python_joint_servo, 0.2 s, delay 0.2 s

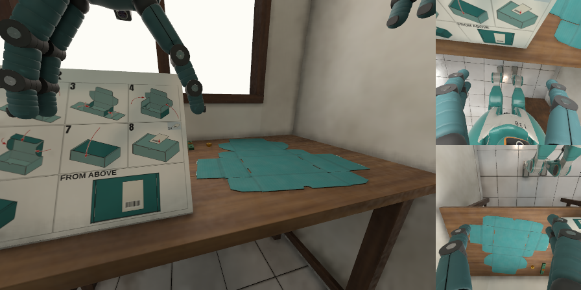R joints -46 107 101 119 -59 109 135, 307 -365 301, 0 0 -100, 0 100 0, 126, tips 0 -75 146, 12 74 147, -12 74 147. L joints 112 42 -59 114 -78 102 9, 372 12 202, 0 0 -100, 0 -100 0, 126, tips 0 75 145, 12 -74 147, -12 -74 147. Torso joints 421. Base. Head -18 16. Camera 190 -29 200, 91 -30 -28, -31 -95 0
right.servo_j([-0.800, 1.867, 1.760, 2.073, -1.028, 1.899, 2.357])
right.gripper.move(0.126)
right.move_thumb(0.000, -0.075, 0.146)
right.move_index(0.012, 0.074, 0.147)
right.move_middle(-0.012, 0.074, 0.147)
left.servo_j([1.949, 0.730, -1.037, 1.993, -1.361, 1.776, 0.153])
left.gripper.move(0.126)
left.move_thumb(0.000, 0.075, 0.145)
left.move_index(0.012, -0.074, 0.147)
left.move_middle(-0.012, -0.074, 0.147)
torso.move(0.421)
base.move(0.000, 0.000, 0.000)
head.move(-0.316, 0.279)

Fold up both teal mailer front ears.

right.servo_j([-0.799, 1.867, 1.761, 2.075, -1.027, 1.899, 2.359])
left.servo_j([1.949, 0.732, -1.036, 1.996, -1.360, 1.776, 0.154])
base.move(-0.001, -0.049, 0.018)
